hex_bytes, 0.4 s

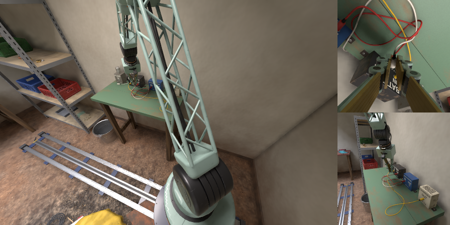R -313 521 917, -18 91 38, -92 -2 -39, 11. Base. Camera 628, 0 70 71, 100 0 0

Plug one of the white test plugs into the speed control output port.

A6755A73B97B7F1B57FFF800800800
